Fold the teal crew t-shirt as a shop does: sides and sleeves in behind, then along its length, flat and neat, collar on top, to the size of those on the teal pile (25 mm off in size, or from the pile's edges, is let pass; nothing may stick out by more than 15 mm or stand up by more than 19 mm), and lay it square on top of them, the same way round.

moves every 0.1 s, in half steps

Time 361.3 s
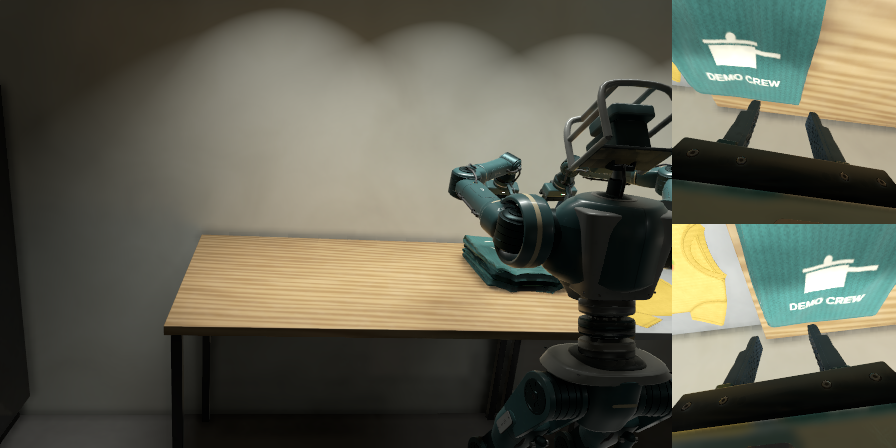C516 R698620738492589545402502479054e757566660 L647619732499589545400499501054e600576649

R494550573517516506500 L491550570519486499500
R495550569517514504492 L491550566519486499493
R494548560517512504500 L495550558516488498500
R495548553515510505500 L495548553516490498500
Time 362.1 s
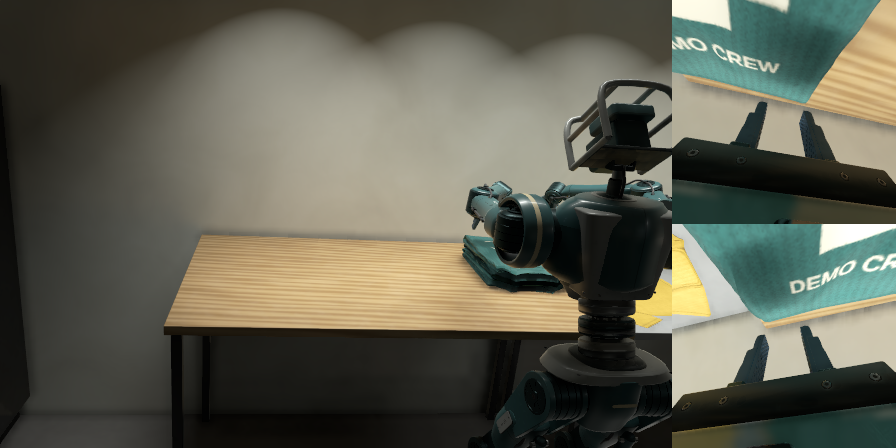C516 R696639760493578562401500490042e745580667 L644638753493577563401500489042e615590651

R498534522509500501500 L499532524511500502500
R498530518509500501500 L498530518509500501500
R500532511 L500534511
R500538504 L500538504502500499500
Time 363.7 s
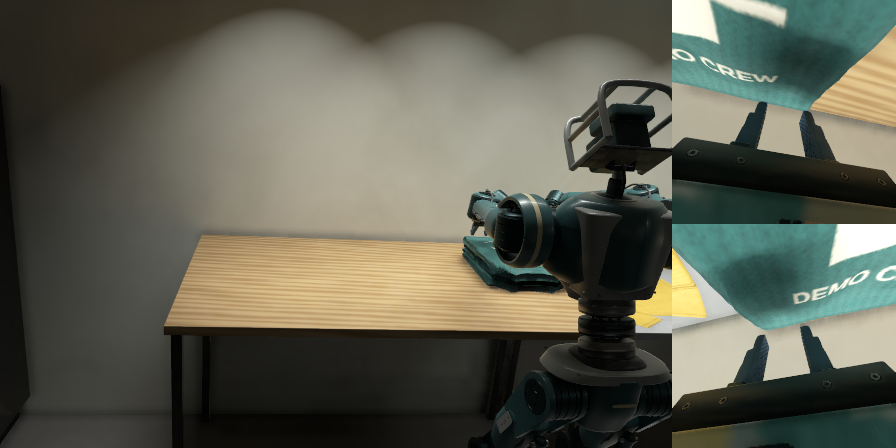C516 R696644760493577564401500489042e743583667 L644643753493576565401500490042e617594651

R504498449487500499500 L506496444486500497500
R505512453489500498500 L505512447485500499500
R505526470493500498500 L504526466489500500500
R503532490 L501534487
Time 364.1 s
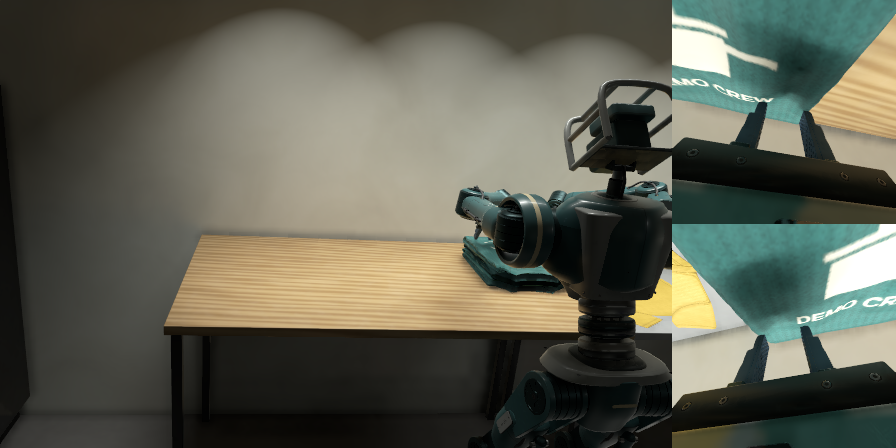C516 R697647752494581559401500489042e748580666 L645646744494581559401500489042e607592651

R500536500 L499536498
R498532501 L500530500
R500522500 L502522499
R500516500 L500516500
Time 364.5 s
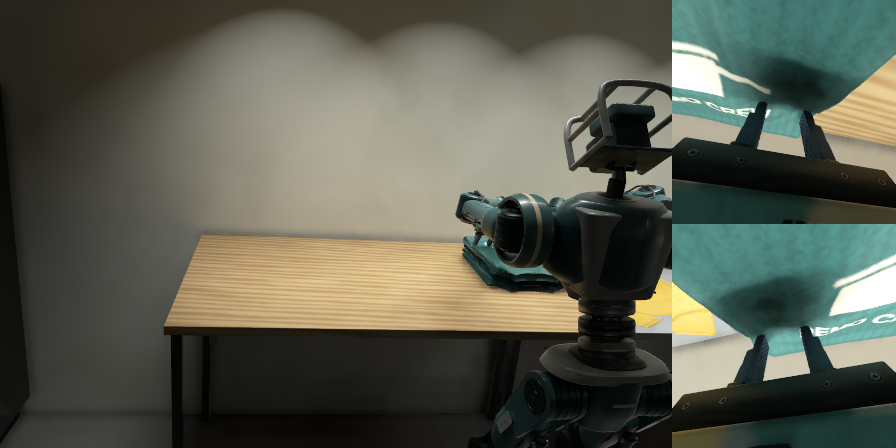C516 R697652752494581559401500490042e748584666 L645651744494581559401500489042e608595650

hold
R500502500 L498502501
R500486500 L500488500
R500474500 L500476500
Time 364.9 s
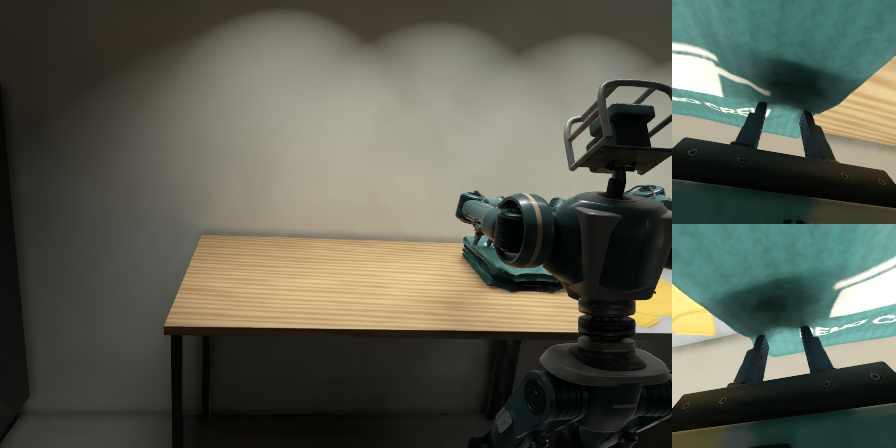C516 R697651752494581559401500489042e748584666 L645651744494581559401500489042e608595650

R500462500 L500464500
R500460496 L500458496
R502466478496500500500 L503466475496500500500
R505480457491500499500 L504480455491500499500
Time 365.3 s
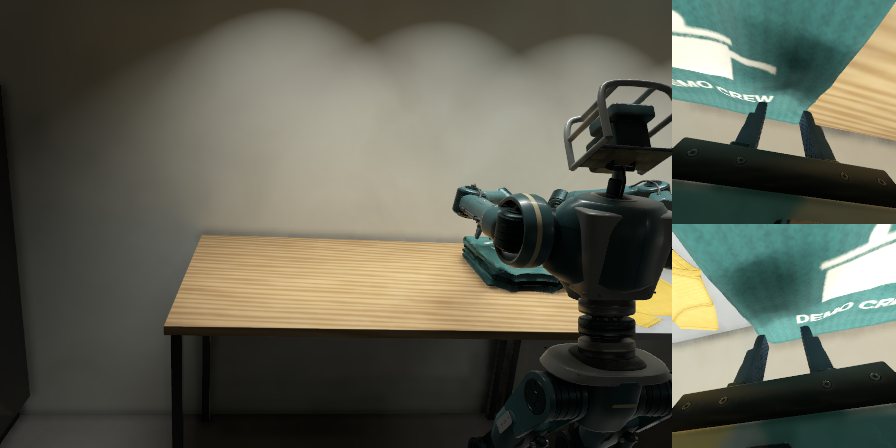C516 R697644749494582557401500490042e750580665 L646643741494582557401500489042e605590650

R506496448489500498500 L506498444489500498500
R506510450489500498500 L505510447489500498500
R503526469 L503524464
R502534489 L501534487
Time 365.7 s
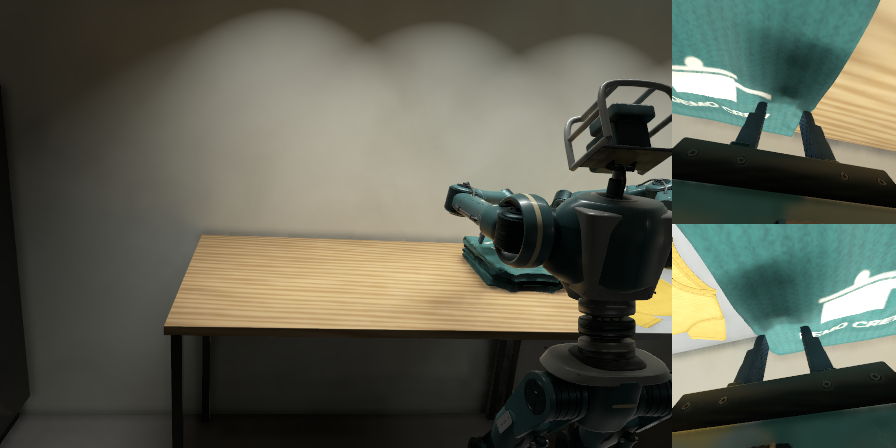C516 R698647740495585552401500490042e755578664 L647646732495585552401500489042e599589649

R499536498 L499536498
R498530501 L501530502
R500522500 L500522500
R501516502 L500516500
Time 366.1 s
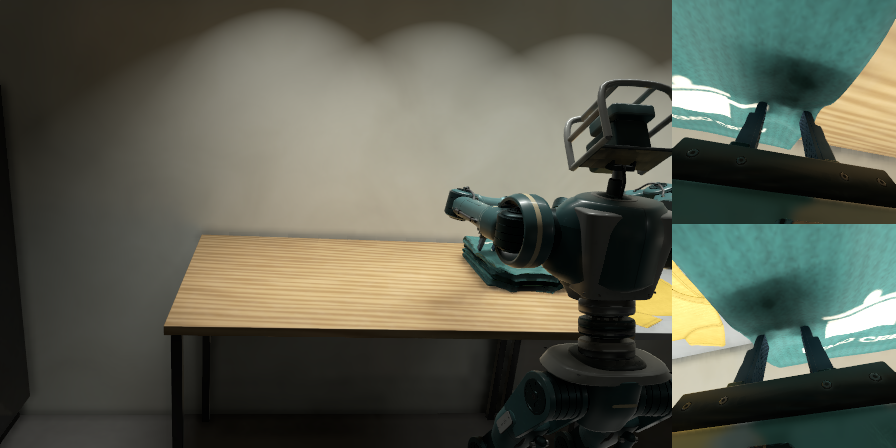C516 R698653741495585552401500489042e754581664 L646652732495585552401500490042e599592649

hold
R500502500
R500488500 L500488500
R500474500 L500474500
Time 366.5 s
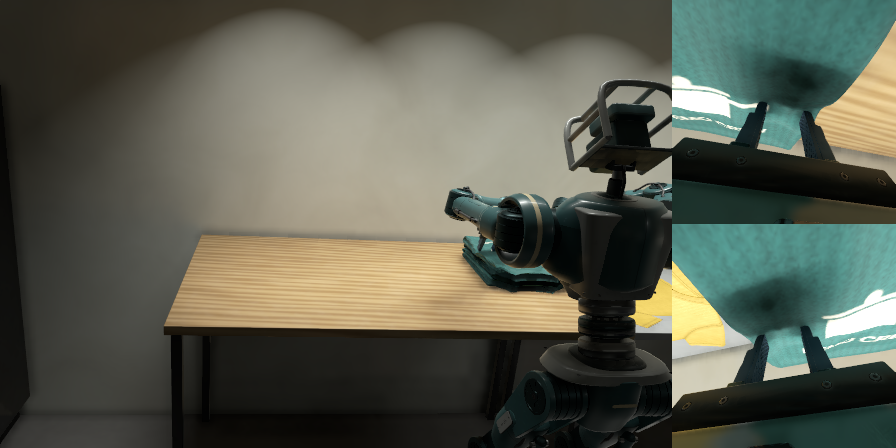C516 R698652741495585552401500489042e754581664 L646651732495585552401500489042e599592649

R500462500 L500462500
R500460500 L500460500
R499474498 L500474500
R500490500
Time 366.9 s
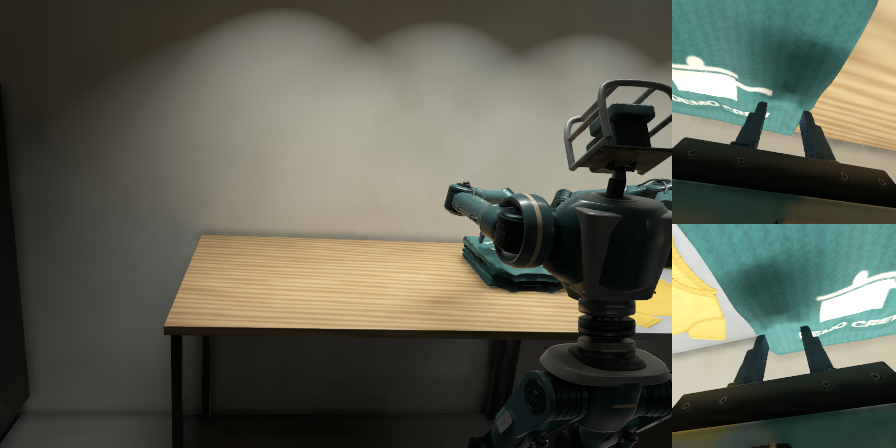C516 R698645740495585552401500489042e755578663 L646644732495585552401500489042e599589649

L500500500
R500500500
R499496498500500500509 L500496500500500500509
R502478493 L502478493
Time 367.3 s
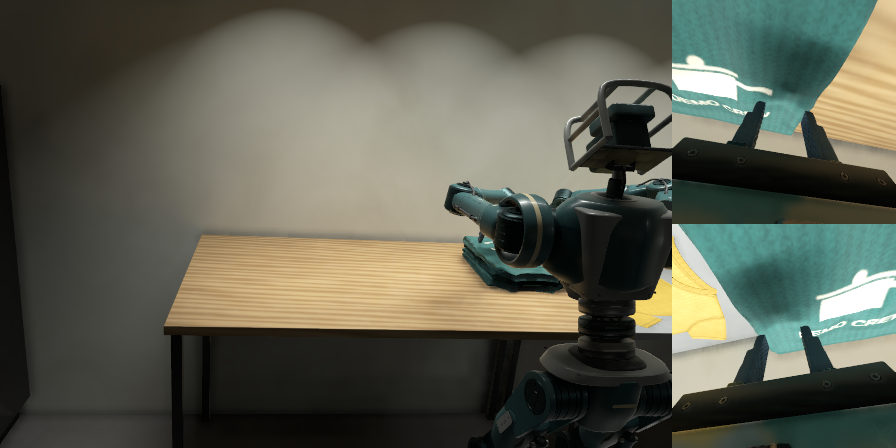C516 R698645740495585552401500490046e755578663 L646644732495585552401500490051e598588649

R501458487500500500518 L501458487500500500513
R502448482e513468489 L502446482
R501448480498500501507 L501448480500502500506
R502452478496496500500 L503452480496504501500
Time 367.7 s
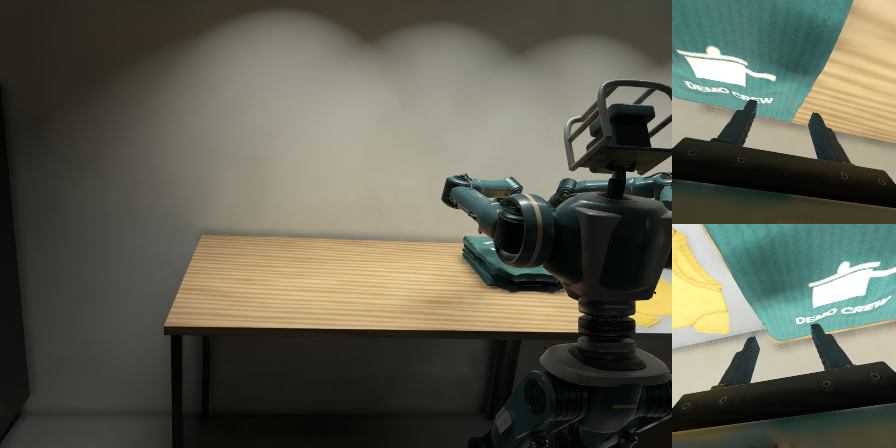C516 R698634737494585552401500489066e758572661 L647633728495585552400500490066e596583648

R502454473493492498505 L503454475492508501505
R504454471490490497500 L504454473490510502500
R500454468490488495506 L504456471489510500506
R501456465490488495500 L505456468489510500500
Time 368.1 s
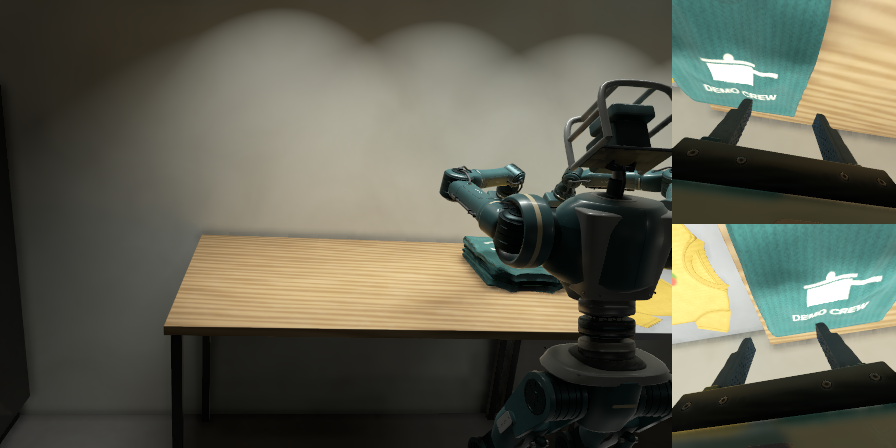C516 R698624730493589546402501481077e761568659 L648623722498589546400499497077e593578647

R503458463490490497505 L504458466490512502506
R504458460490490497500 L505458464490512502500
R503460458489488498506 L506458461489510500505
R503460458489488498500 L506458461489510500500
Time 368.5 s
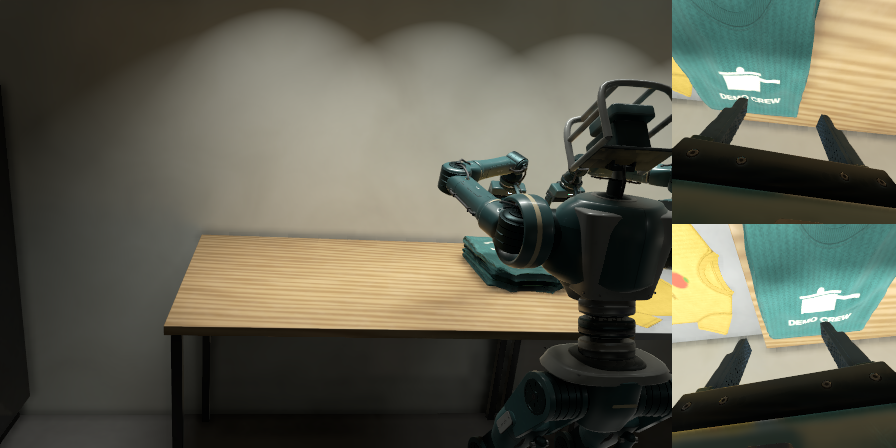C516 R699615722491592538404501473088e764564655 L649614714501592539400499506088e591573646

R503460454490490497505 L507460458490510502506
R505460451490490497500 L507462457490510502500
R506462448490490497506e512476482 L505462453489510500505
R505464447490490495500 L505462451487510501500
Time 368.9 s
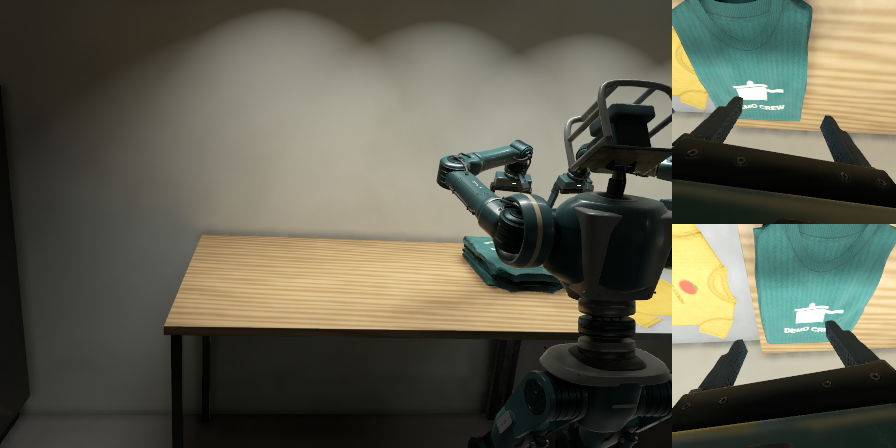C516 R700607711490595531406501466099e767560652 L650606704504595533401499513099e589568644

R504464445490490495505 L506464450488512502506
R505466442490488497500 L508466448490512502500
R506466438490488497506 L509468445489510500505
R507468435489490498500 L508468443489510500500
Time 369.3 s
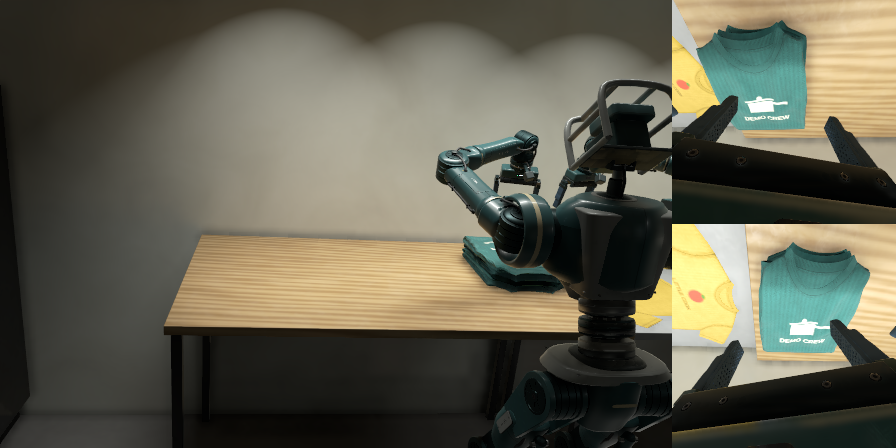C516 R701599698490597524409501458110e771557648 L652599693505597525402500522110e587564642

R506472438490490497500 L509470445490510502500
R504484460492494497500 L505482464
hold
hold
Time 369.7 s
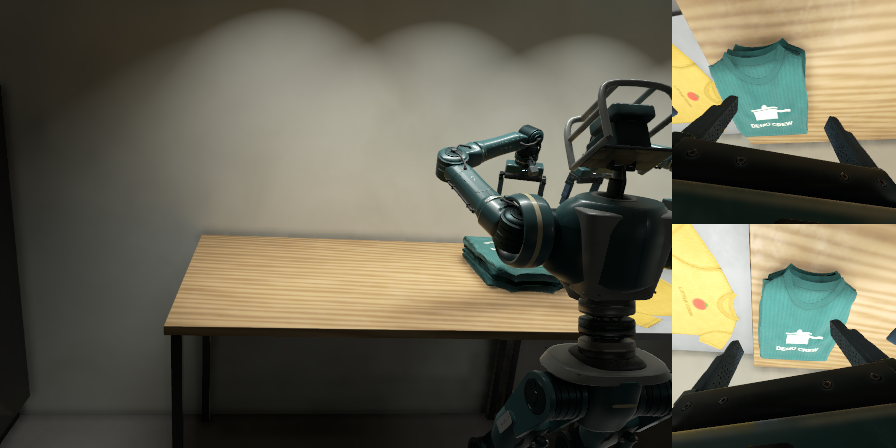C516 R702596692491598519411500455110e773556646 L653595687505598521403500525110e587562641

R499502503500500500500
hold
hold
hold
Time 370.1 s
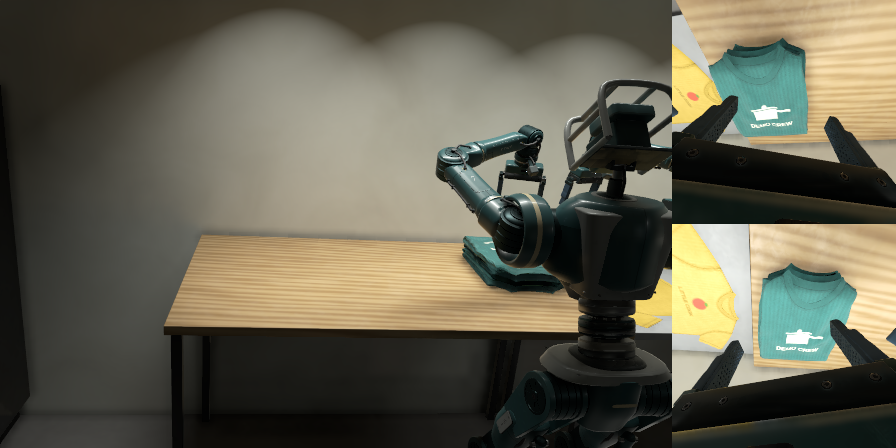C516 R702596692491598519411500455110e772556646 L653595687505598521403500525110e587562641

hold
hold
hold
hold
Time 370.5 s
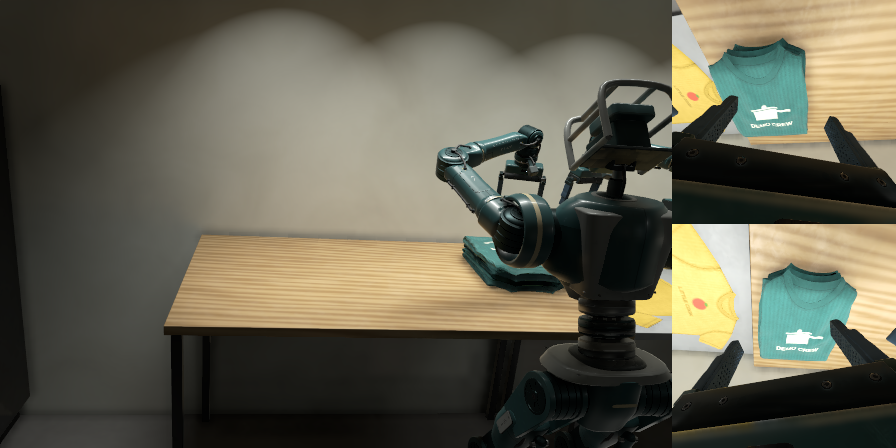C516 R702596692490598519411500455110e772556646 L653595687505598521403500525110e587562641

hold
hold
hold
hold
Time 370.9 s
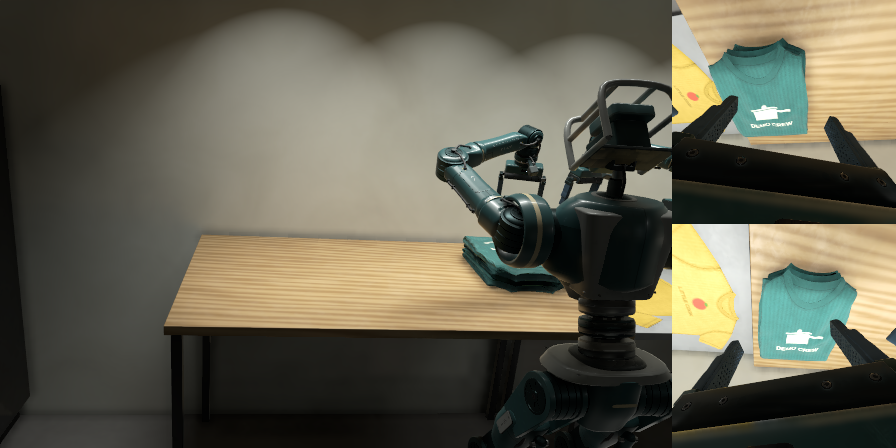C516 R702596692490598519411500455110e772556646 L653595687505598521403500525110e587562641

done
